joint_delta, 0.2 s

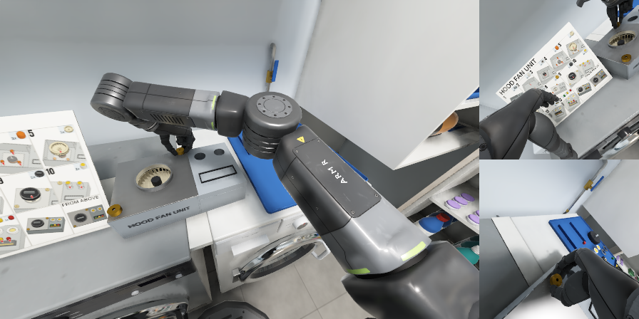R joints 110 -5 -94 59 72 -112 120, 582 2 110, 0 1 -100, 44 -90 -1, 18, tips 16 30 124, 24 63 126, 5 62 125, -10 43 56, -22 42 51. L joints 125 100 -74 124 97 -92 20, 332 422 204, 0 0 -100, -100 9 0, 96, tips 15 12 123, 21 -106 124, 4 -106 125, -13 -107 122, -28 -104 102. Torso joints 202. Base. Head -20 35. Camera 144 -27 443, 68 -28 -67, -34 -94 5

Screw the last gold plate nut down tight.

R499485499474502483515499t500499500i500501500m500501501r500499500l500499501 L501500501501501499501500 B500500500
